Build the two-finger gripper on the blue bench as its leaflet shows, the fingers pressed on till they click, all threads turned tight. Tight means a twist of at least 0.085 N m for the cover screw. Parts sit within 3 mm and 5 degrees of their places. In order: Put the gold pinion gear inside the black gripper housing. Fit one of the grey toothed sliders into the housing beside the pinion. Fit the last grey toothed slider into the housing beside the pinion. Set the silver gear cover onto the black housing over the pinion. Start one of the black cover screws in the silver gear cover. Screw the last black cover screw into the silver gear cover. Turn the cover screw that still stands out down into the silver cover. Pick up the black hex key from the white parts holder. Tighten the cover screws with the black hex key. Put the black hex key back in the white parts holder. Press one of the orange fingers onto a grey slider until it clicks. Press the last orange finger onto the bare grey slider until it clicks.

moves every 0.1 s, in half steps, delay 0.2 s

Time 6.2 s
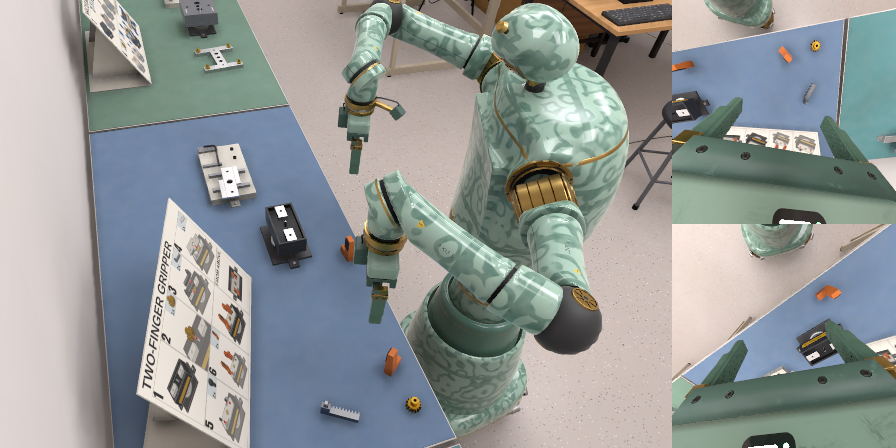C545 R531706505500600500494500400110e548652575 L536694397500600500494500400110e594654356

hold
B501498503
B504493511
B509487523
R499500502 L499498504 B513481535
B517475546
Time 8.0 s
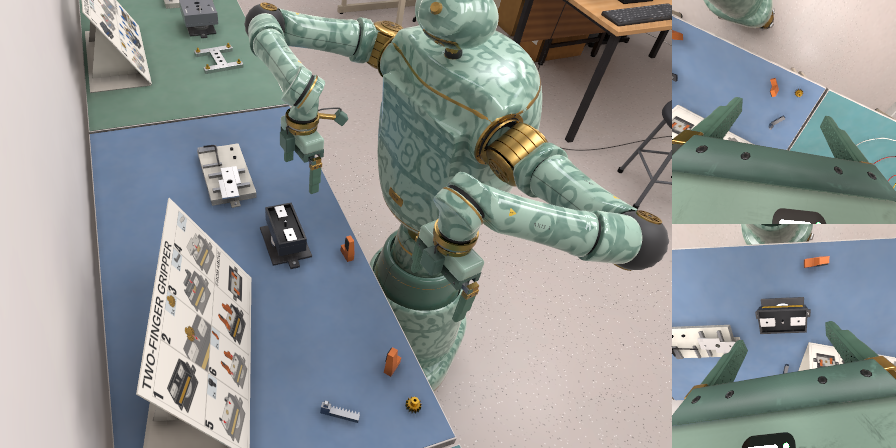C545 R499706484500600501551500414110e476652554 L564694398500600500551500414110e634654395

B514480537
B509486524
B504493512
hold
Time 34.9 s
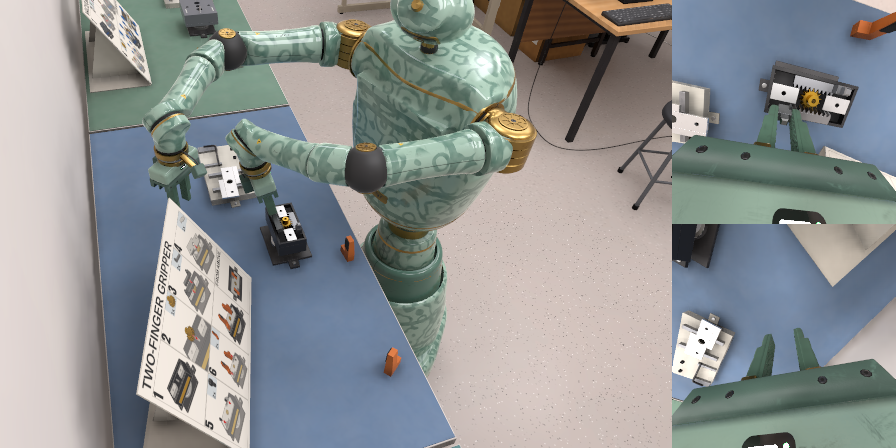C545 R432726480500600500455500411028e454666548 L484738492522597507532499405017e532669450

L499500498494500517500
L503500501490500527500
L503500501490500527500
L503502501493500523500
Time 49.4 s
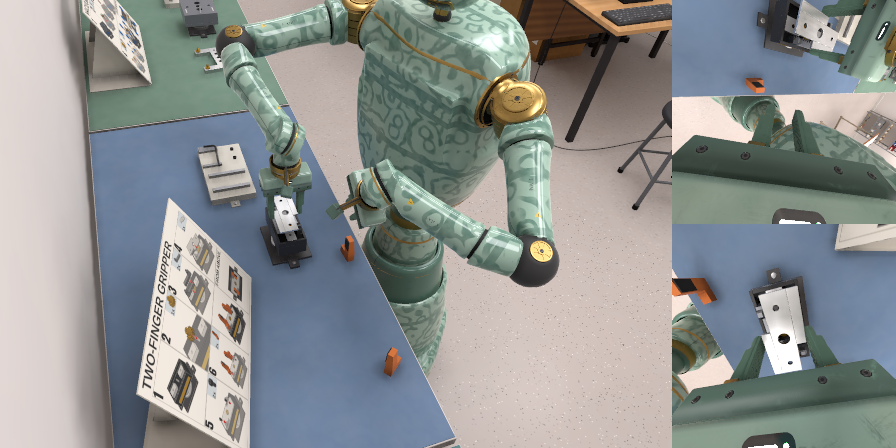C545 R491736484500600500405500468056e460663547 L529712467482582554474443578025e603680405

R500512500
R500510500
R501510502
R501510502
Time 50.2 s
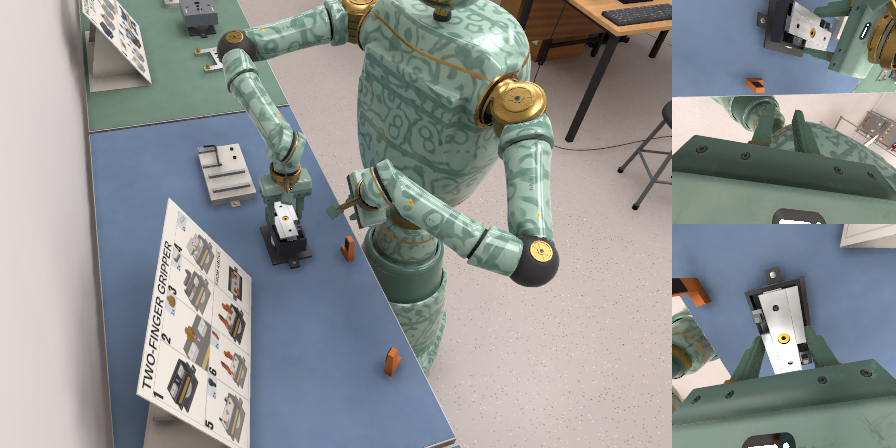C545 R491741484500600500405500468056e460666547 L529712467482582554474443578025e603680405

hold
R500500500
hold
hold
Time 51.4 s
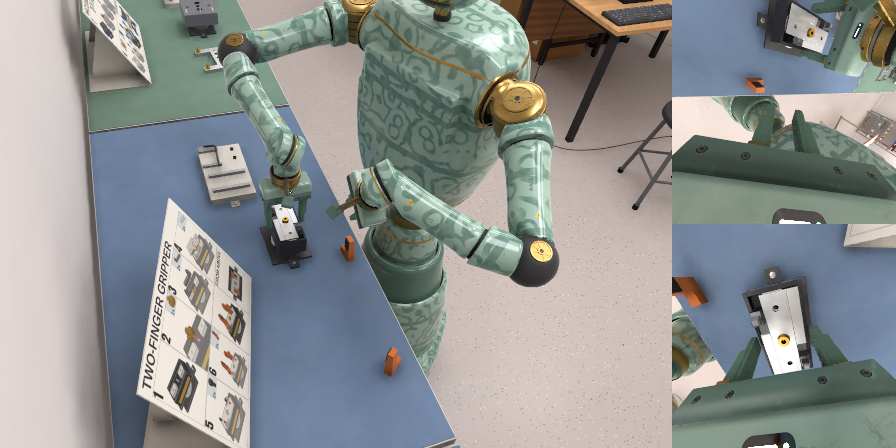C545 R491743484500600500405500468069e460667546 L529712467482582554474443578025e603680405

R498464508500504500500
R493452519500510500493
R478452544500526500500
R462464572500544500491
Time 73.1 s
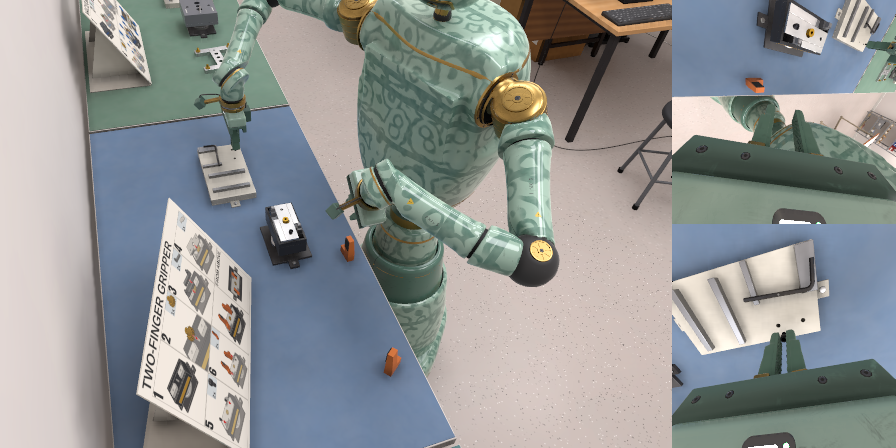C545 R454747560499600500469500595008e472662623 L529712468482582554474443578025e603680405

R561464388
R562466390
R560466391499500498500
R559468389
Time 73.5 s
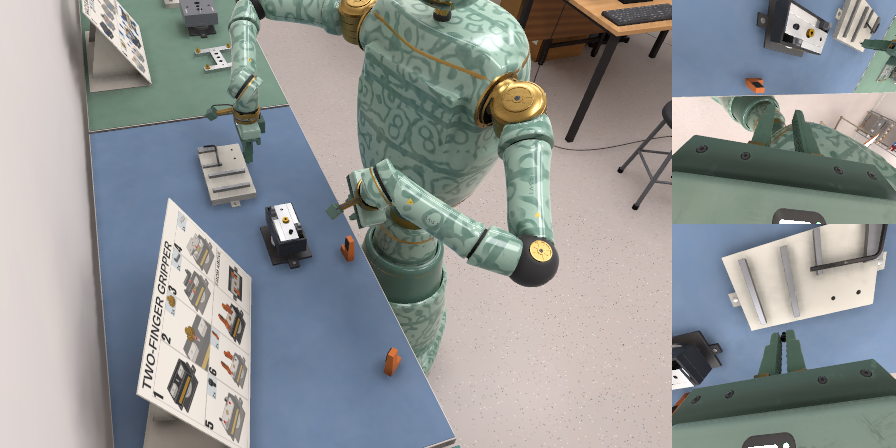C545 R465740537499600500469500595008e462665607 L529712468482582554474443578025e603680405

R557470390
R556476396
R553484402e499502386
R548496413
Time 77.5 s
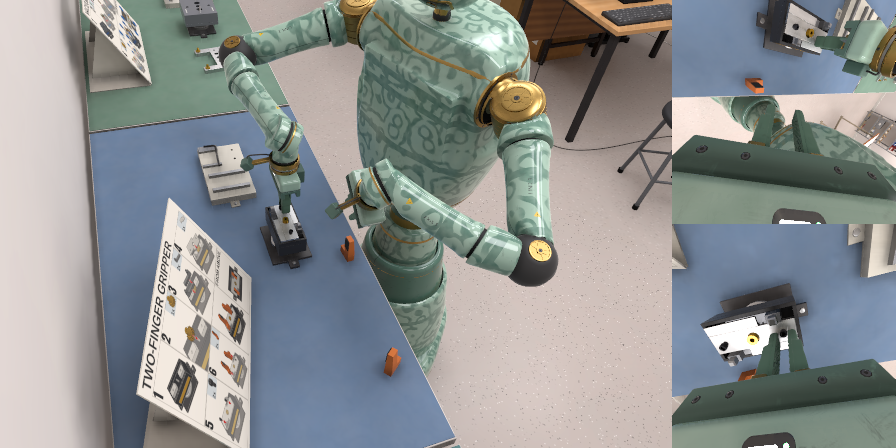C545 R491741495500600500469500595012e459675558 L529712468482582554474443578025e603680405

R470500493
R490500483
R513500487
R534498498
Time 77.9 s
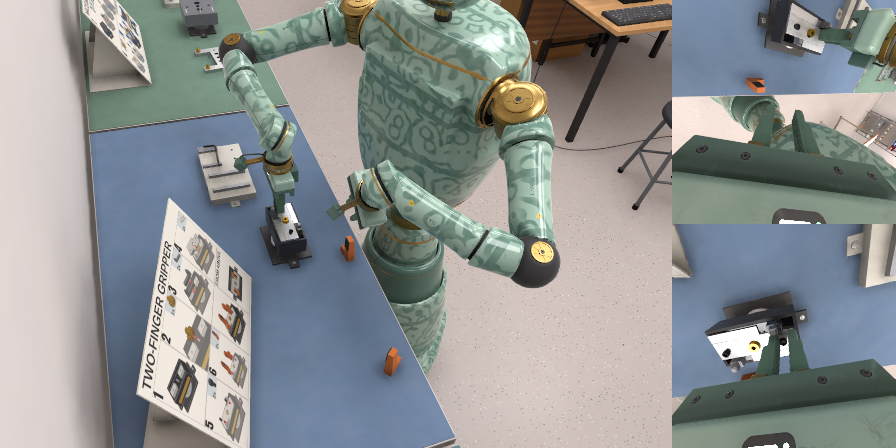C545 R486741494501600500469500595012e458674560 L529712467482582554474443578025e603680405

R531498512
R510498520
R484498517
R467500504
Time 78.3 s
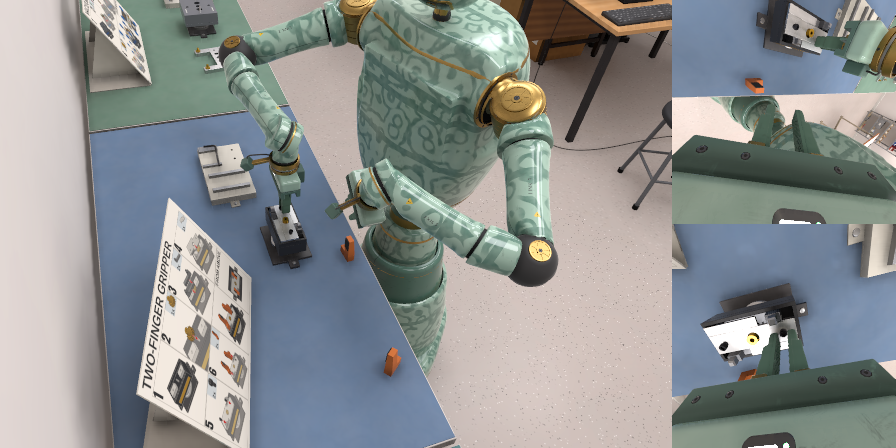C545 R491741495500600500469500595012e459675558 L529712468482582554474443578025e603680405

R470500493
R490500483
R515500486
R534500498
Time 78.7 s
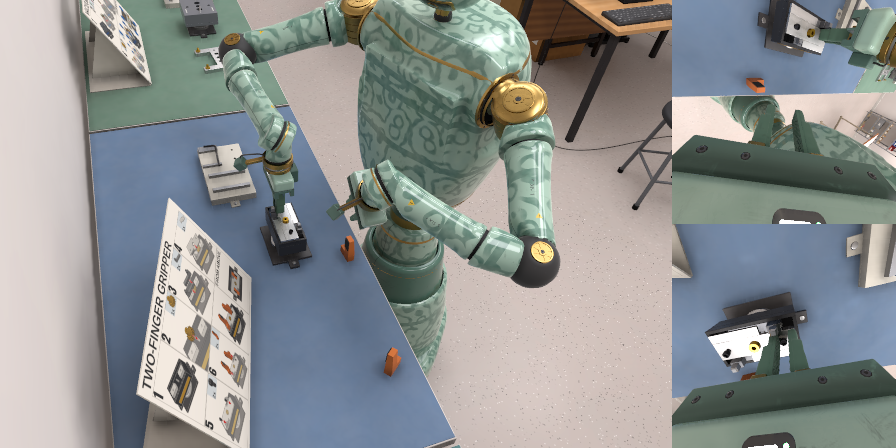C545 R486741494501600500469500595012e458674560 L529712467482582554474443578025e603680405

R530498510
R510498520
R484498517
R468500505500500500500
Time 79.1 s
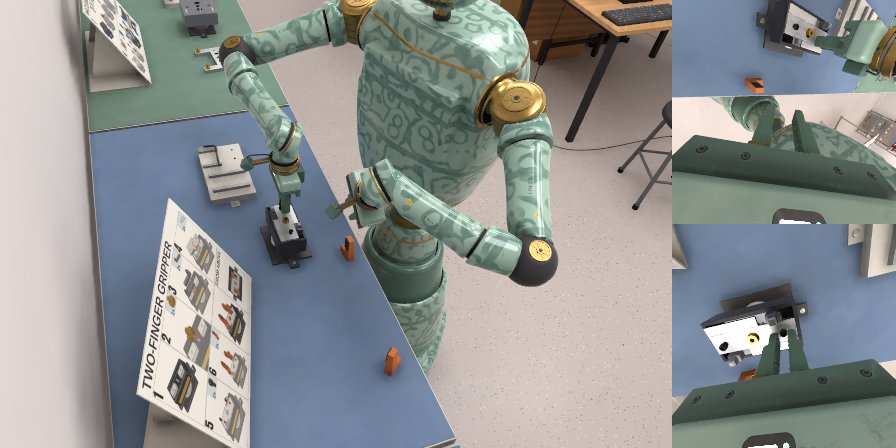C545 R490741495500600500469500595012e459675558 L529712468482582554474443578025e603680405

R470500493
R490500483
R515500486
R534500498
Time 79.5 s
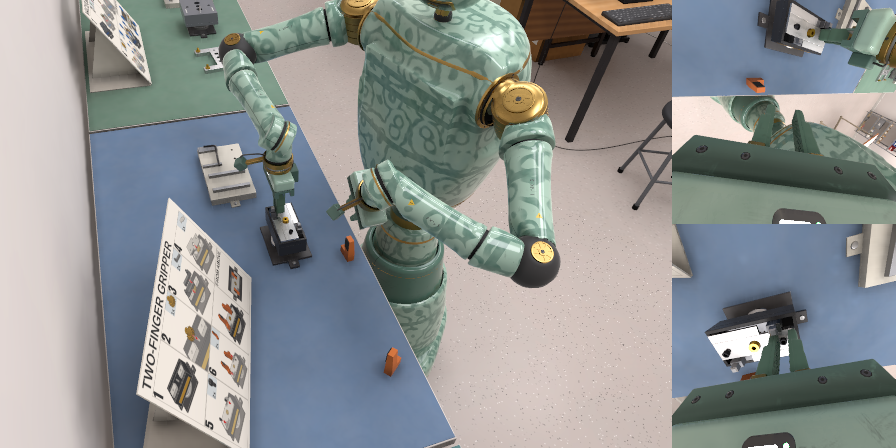C545 R486741494501600500469500595012e458674560 L529712467482582554474443578025e603680405

R531498512
R510498520
R484498517
R467500504
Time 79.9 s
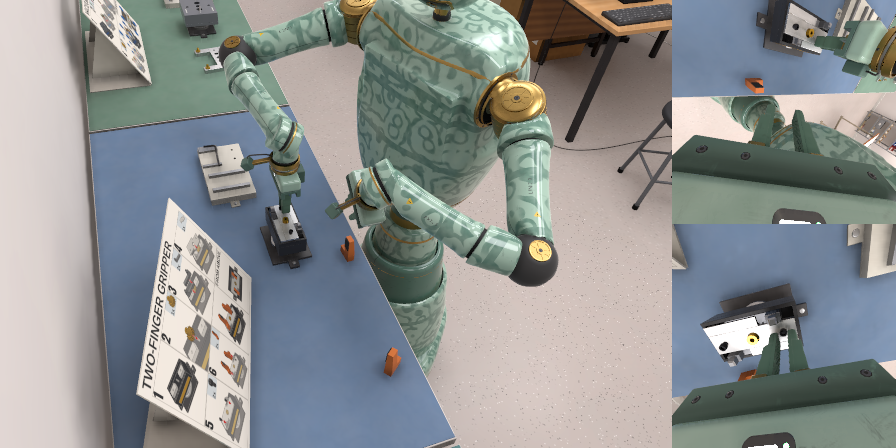C545 R490741495500600501469499595012e459675558 L529712468482582554474443578025e603680405

R470500493
R490500483
R515500486
R534498498
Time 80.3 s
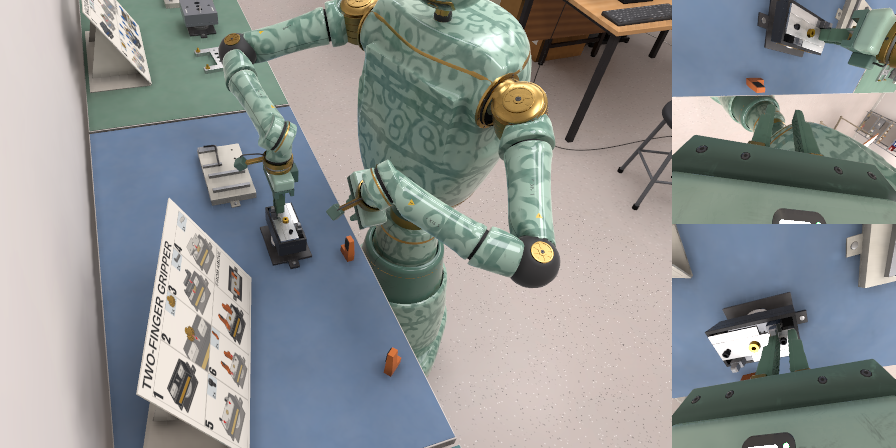C545 R486741494501600500469500595012e458674560 L529712467482582554474443578025e603680405

R531498512
R510498520
R484498517
R467500504
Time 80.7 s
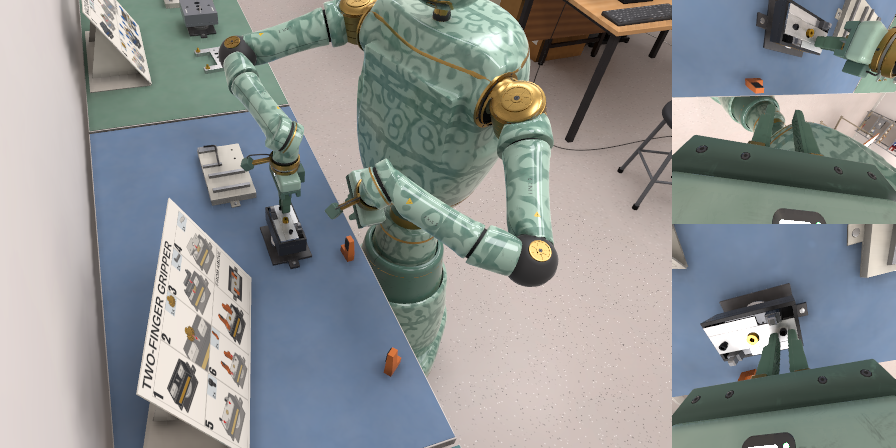C545 R491741495500600501469499595012e459675558 L529712468482582554474443578025e603680405

R470500493
R491502485
R515500486
R534498498
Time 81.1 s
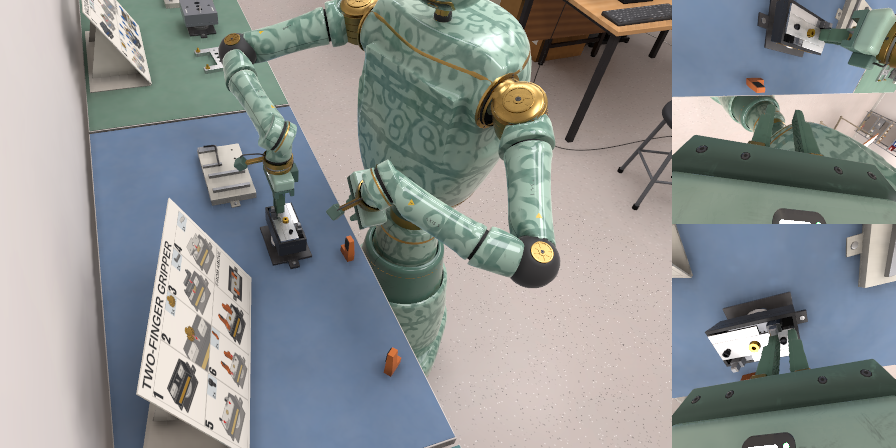C545 R486741494501600500469500595012e458674560 L529712467482582554474443578025e603680405

R531498512
R510498520
R484498517
R467500504
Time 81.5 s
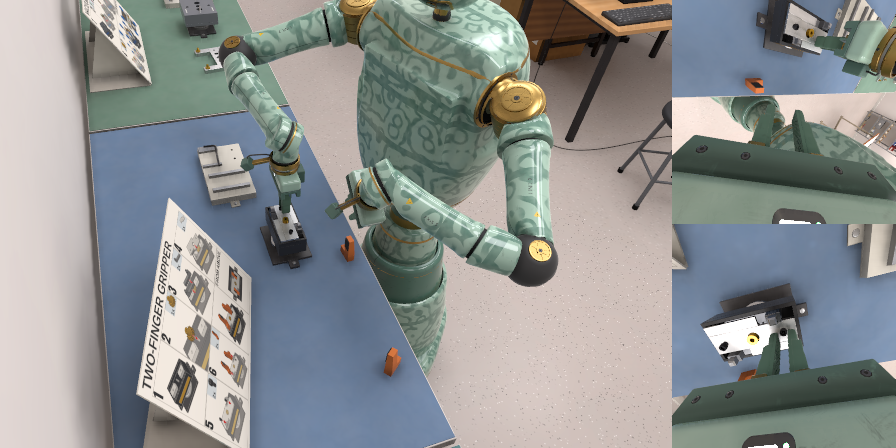C545 R491741495500600501469499595012e459675558 L529712468482582554474443578025e603680405

R470500493
R490500483
R512500486
R532498499
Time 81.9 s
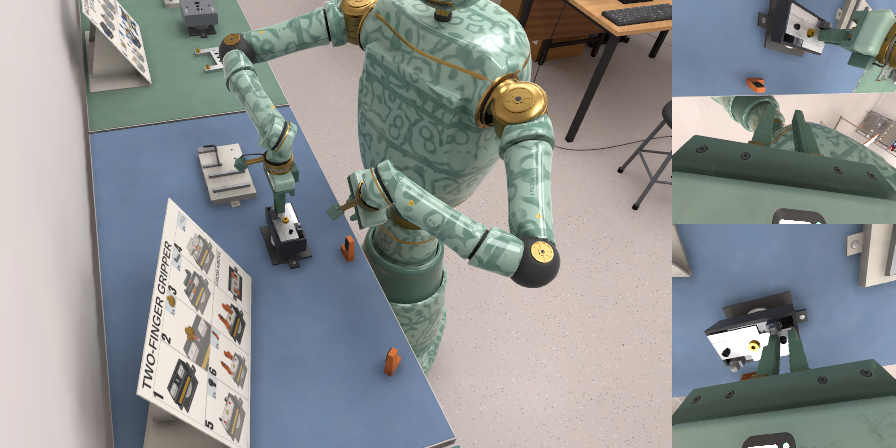C545 R487741494501600500469500595012e458674560 L529712467482582554474443578025e603680405

R531498512
R511498522
R486498516
R467500504
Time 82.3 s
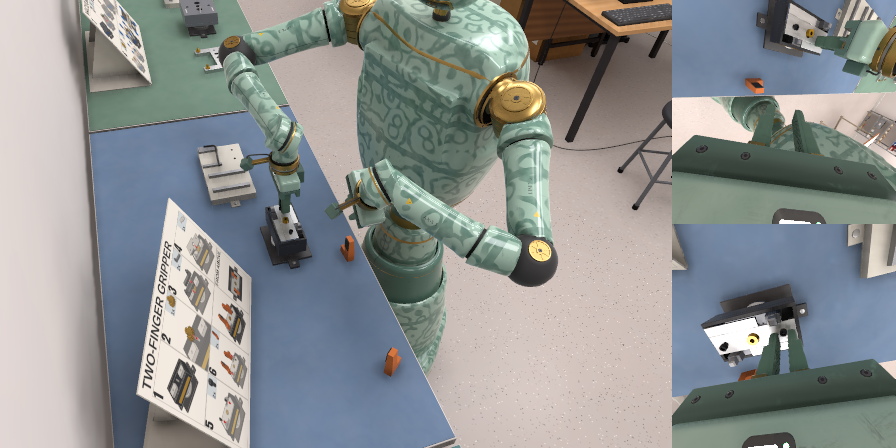C545 R490741495500600501469500595012e459675558 L529712468482582554474443578025e603680405

R470500493
R490500483
R512500486
R531500497
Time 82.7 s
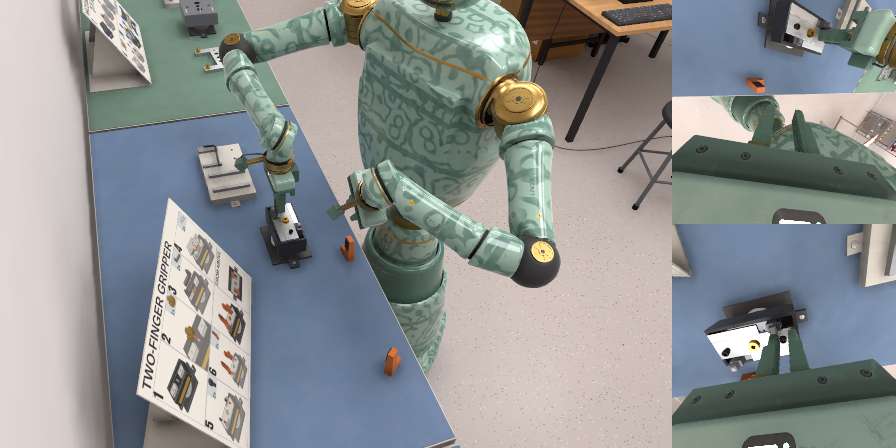C545 R487741494501600500468500595012e458674560 L529712467482582554474443578025e603680405

R526498505
R503498505
R488498503
hold
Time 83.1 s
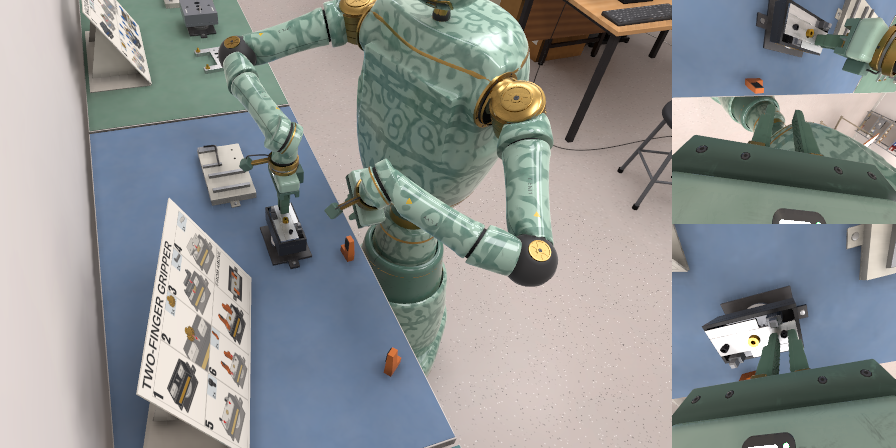C545 R490742494499600501469499595013e459675558 L529712468482582554474443578025e603680405

hold
hold
hold
R500500500
R498498501
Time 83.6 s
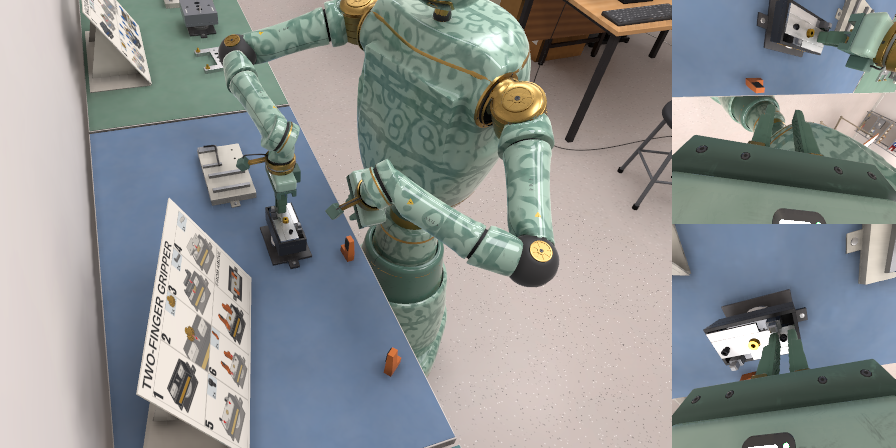C545 R488741494500600500469500595012e458675559 L529712467482582554474443578025e603680405

R500490500
R502480499
R504468495
R507460484500496504503
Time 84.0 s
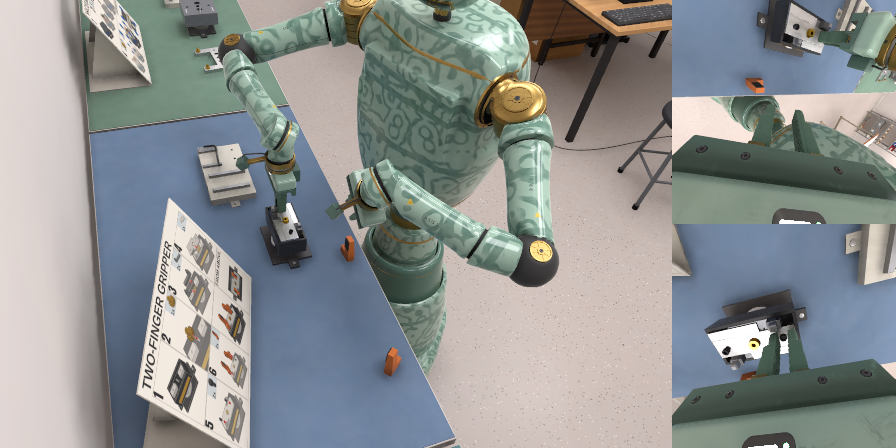C545 R488740494500600500469500595012e458674559 L529712467482582554474443578025e603680405

R517458455501490509500
R526466428501486513500
R531488416502484515500
R528512422500484516500
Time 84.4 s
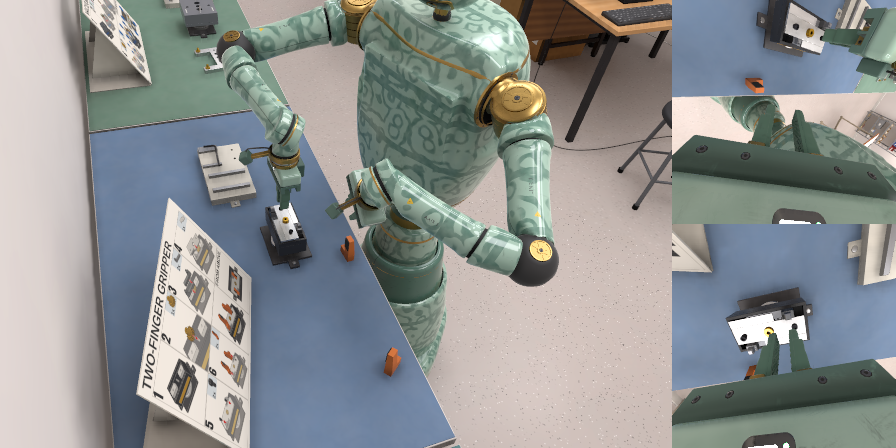C545 R490732488496600500465498593015e459670554 L529712468482582554474443578025e603680405

R519530451499488510500
R509534480
R501524497498500501500
hold
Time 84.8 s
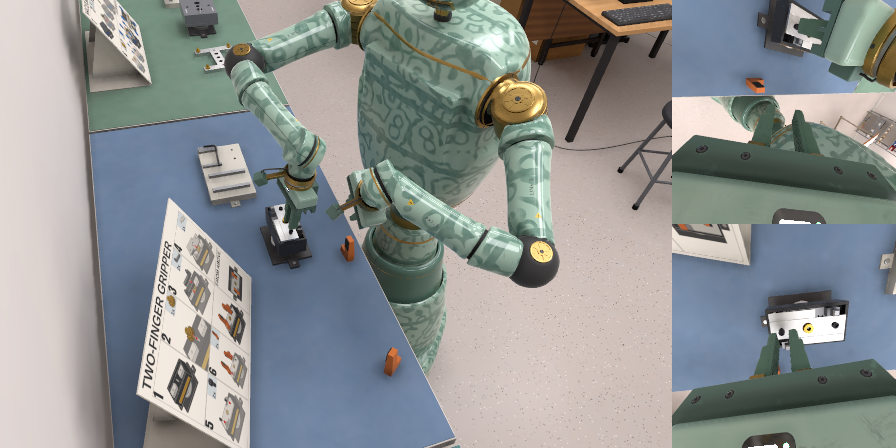C545 R495736475487599501456494590015e465668536 L529712467482582554474443578025e603680405

hold
R502500499
R502510499
R502518499
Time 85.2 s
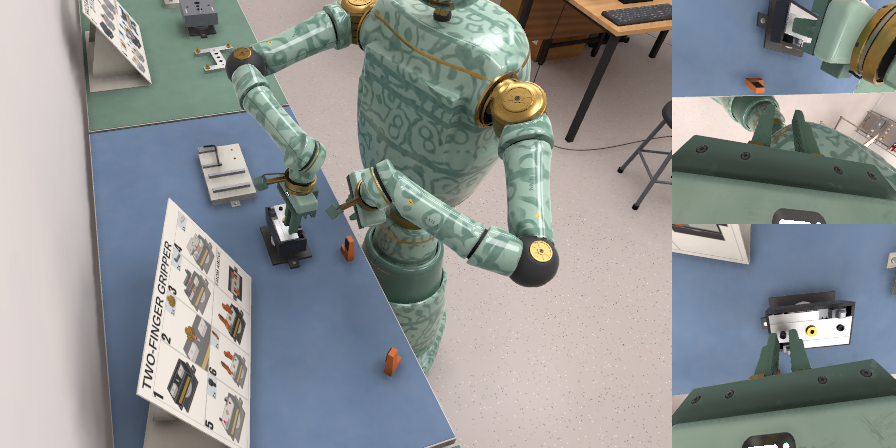C545 R495738474487599500457494590015e466670536 L529712467482582554474443578025e603680405

R500514500
hold
hold
R501500502
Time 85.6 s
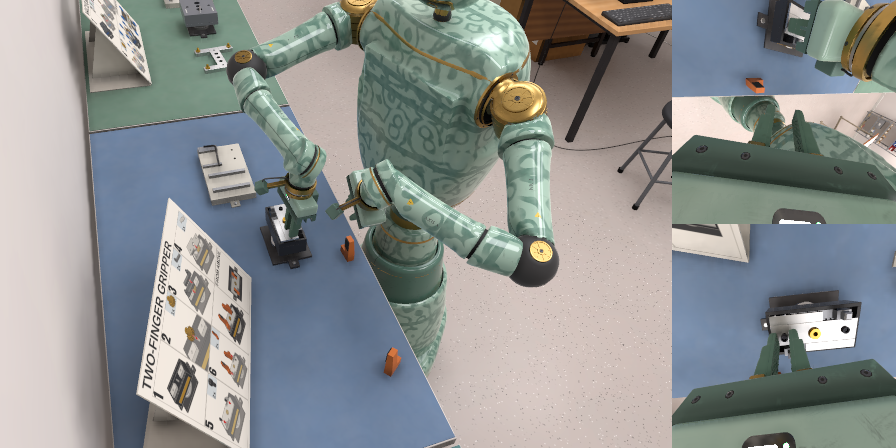C545 R495740474487599500457494590015e467672535 L529712467482582554474443578025e603680405

hold
hold
R500498500500500500485
hold
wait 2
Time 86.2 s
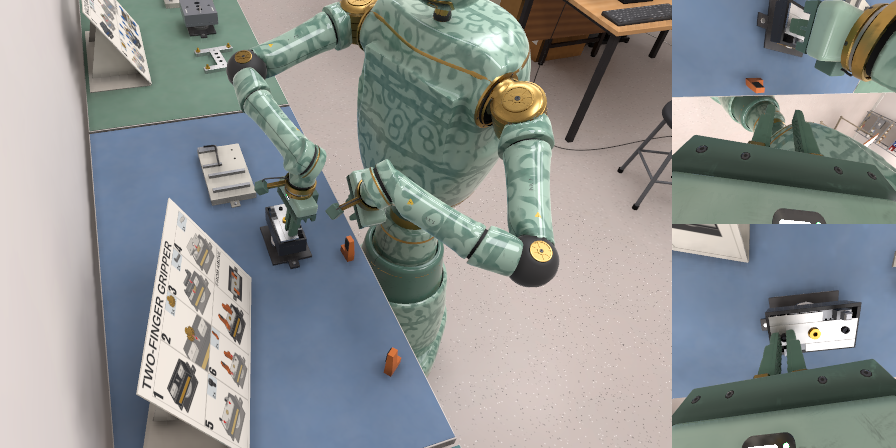C545 R495740474487599500457494590009e467672536 L529712467482582554474443578025e603680405

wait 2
R502498499500500493500
R499498498499500487500
R499498498499500482500
R499498498500500484500
